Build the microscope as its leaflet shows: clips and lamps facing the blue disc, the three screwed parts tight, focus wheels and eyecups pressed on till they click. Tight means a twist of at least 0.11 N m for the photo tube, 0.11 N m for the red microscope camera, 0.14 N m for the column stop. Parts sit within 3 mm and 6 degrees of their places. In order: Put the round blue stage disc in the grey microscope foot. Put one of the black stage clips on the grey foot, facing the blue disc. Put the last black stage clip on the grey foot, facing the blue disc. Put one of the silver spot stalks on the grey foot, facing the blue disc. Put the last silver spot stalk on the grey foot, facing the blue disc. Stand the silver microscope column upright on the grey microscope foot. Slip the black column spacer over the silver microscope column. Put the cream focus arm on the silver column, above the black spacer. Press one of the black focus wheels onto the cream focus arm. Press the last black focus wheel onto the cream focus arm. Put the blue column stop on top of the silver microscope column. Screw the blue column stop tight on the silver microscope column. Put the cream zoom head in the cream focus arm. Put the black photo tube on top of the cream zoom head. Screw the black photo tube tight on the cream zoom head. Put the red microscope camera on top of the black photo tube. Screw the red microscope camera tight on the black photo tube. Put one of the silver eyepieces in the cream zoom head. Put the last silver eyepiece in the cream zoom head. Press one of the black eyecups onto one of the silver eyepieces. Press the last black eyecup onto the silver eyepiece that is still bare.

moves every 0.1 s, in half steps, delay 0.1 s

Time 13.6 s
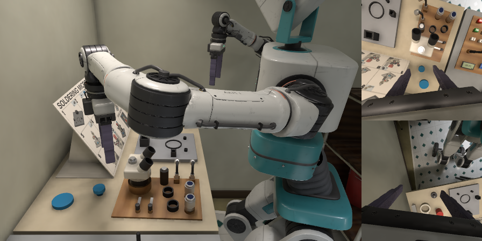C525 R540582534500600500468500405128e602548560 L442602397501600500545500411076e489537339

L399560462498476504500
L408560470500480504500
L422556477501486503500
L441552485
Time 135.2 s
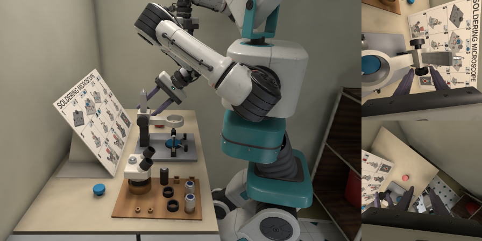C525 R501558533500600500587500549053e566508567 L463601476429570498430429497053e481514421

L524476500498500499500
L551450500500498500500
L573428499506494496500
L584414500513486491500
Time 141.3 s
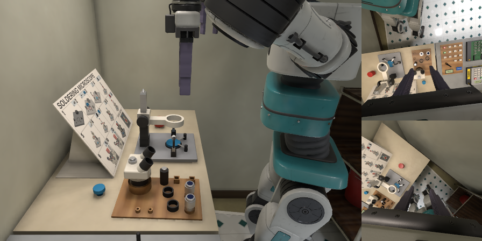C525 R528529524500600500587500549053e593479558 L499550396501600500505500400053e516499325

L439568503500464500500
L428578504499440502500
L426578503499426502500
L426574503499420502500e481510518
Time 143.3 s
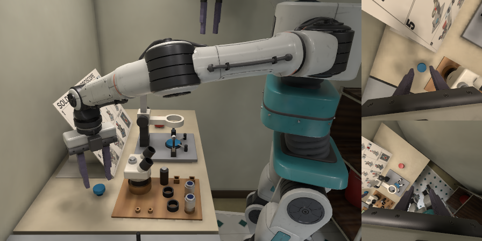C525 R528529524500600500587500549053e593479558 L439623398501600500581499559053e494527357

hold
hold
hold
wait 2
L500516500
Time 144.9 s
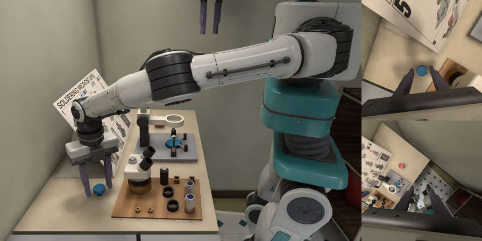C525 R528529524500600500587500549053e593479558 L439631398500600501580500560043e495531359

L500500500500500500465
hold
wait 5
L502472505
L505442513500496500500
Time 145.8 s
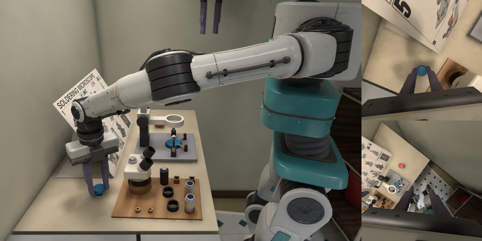C525 R528529524500600500587500549053e593479558 L439629398500600501580500560034e495529358

L512420532500478500500
L521412554499456497500
Re500500500 L525414565499438497500e493448519
L528424568500426500500
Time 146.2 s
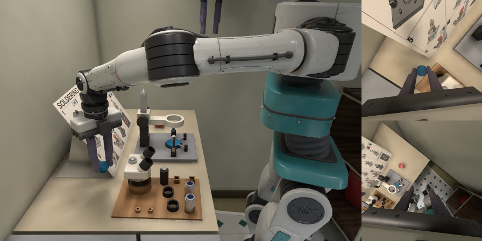C525 R528529524500600500587500549053e593479558 L443610409500600500558500581034e494519358

L528430568500418500500
L526432567501418498500
L526432567501418498500
L527434570500418500500
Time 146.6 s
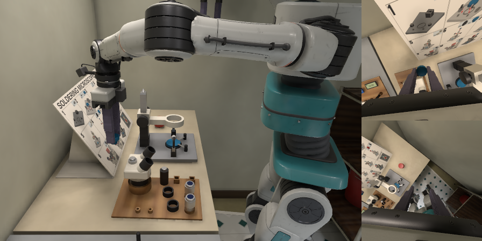C525 R528529524500600500587500549053e593479558 L449595424500600500500500600034e493510365

L527434570500418500500
L527434570500418500500e503456550
L527434570500418500500
L528434568500418500500
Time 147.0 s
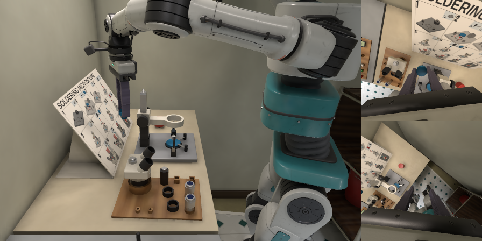C525 R528529524500600500587500549053e593479558 L455580439499600499441500580034e493501376

L527434570502418501500
L529436571500422500500
L529442571500436500500
L526452567500454500500
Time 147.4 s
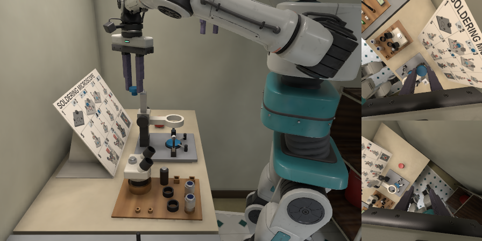C525 R528529524500600500587500549053e593479558 L462566455499600499407500535034e496494389

L521474558502474501500
L518498546502488501500
L508516526
L501524507
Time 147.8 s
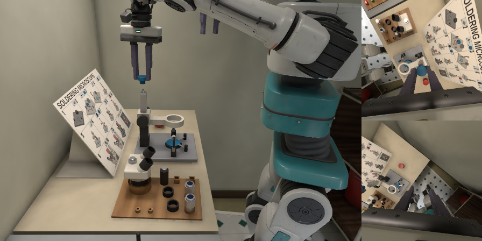C525 R528529524500600500587500549053e593479558 L466564465499600499403499523034e498493398

L498518499
hold
hold
hold
hold
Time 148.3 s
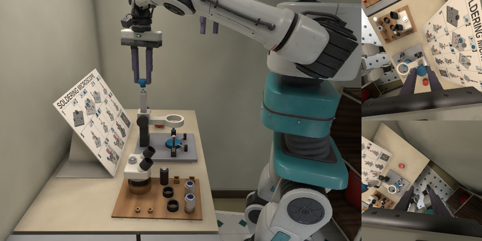C525 R528529524500600500587500549053e593479558 L465566465499600500403499523034e498494397

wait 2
L500502500
L503506499498498499500
L503510499
L500510500
L500512500
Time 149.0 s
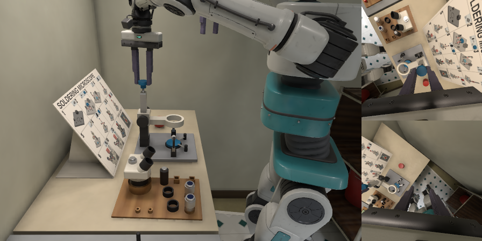C525 R528529524500600500587500549053e593479558 L466567465500600499403500522034e498495398

L500512500
L500510500
L500506500
hold
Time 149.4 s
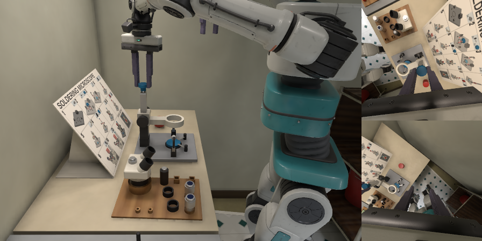C525 R528529524500600500587500549053e593479558 L465570465499600499403500522034e497496398

hold
L500502500500546500500
L500502500498590499500
L500502500498604499500
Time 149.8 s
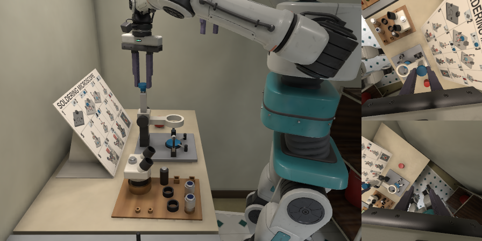C525 R528529524500600500587500549053e593479558 L466570465499600499411499545034e497497397

L501502498498604499500
L501502498498604499500
L500502500496604498500
L500502500496606498500
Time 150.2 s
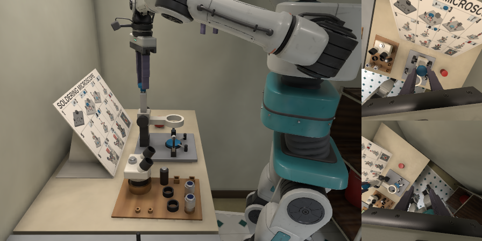C525 R528529524500600500587500549053e593479558 L466570465499600500470500595034e496499396

L501502498496606498500e499504502
L501502498496604498500
L501502498496604498500
L501502498496604498500
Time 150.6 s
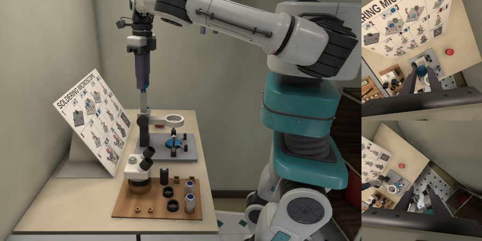C525 R528529524500600500587500549053e593479558 L466570465499600500548500588034e495501396

L501502498496604500500
L501502498497604501500
L499502497497604501500
L500502500497606501500
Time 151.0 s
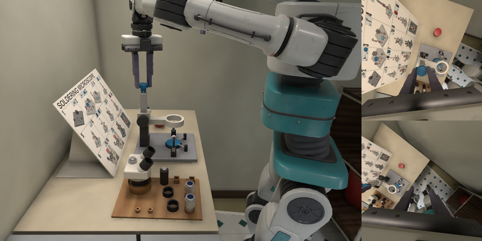C525 R528529524500600500587500549053e593479558 L466570465499600500597501526034e495503395

L500502500497606501500
L500502500497604501500
L500502500497604501500
L500502500497604501500
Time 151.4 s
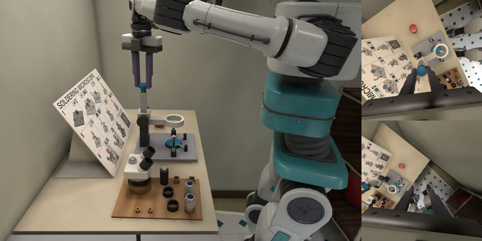C525 R528529524500600500587500549053e593479558 L466570465499600500586501448034e494505395

L500502500498604499500
L502502501498606499500
L502502501498606499500
L502502501498604499500
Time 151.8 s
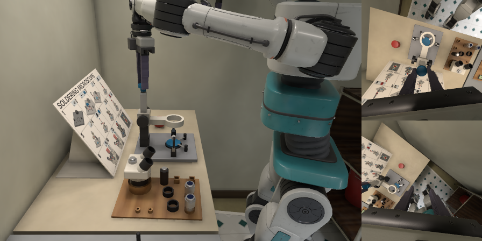C525 R528529524500600500587500549053e593479558 L465570465499600500522500402034e494506395

L502502501498604499500e500498504
L502502501498604499500
L502502501496598498500
L500502500498560499500
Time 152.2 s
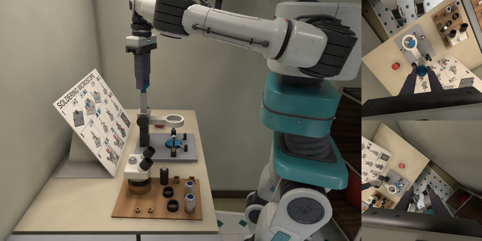C525 R528529524500600500587500549053e593479558 L465570465499600500446500416034e494507396

L501502498498520499500
hold
hold
L502502501498500499514
L500502500498500499509
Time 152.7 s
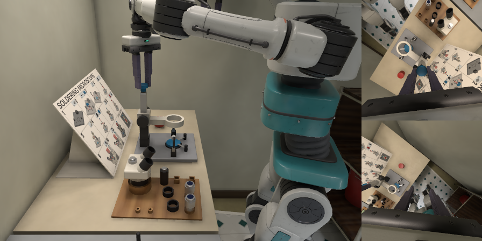C525 R528529524500600500587500549053e593479558 L465570465499600500432500427034e494507396

hold
L500502500
hold
hold
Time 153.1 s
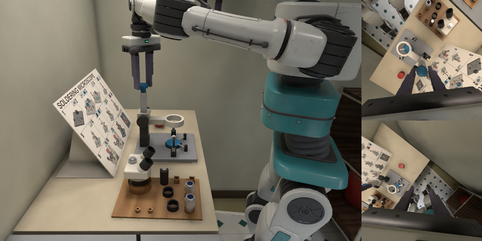C525 R528529524500600500587500549053e593479558 L466570465500600499432499427043e494507396

L500498500500492500500
L500498500501454503500
L500500500501416503500
L500500500502400501500
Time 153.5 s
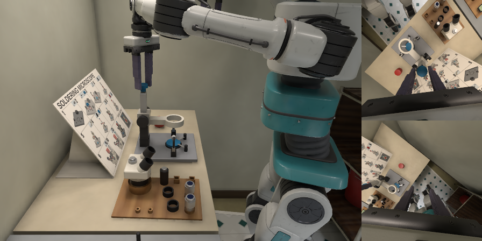C525 R528529524500600500587500549053e593479558 L466570465499600499460499408043e494507396

L500500500502396501500
L500500500502394501500
L500500500502396501500
L500500500502396501500
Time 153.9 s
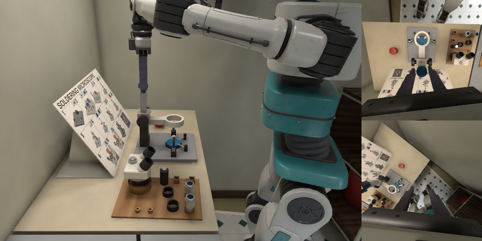C525 R528529524500600500587500549053e593479558 L466570465499600499538500408043e494506396

L500500500502396501500
L500500500502396501500e502488501
L500500500502396501500
L500500500502396501500
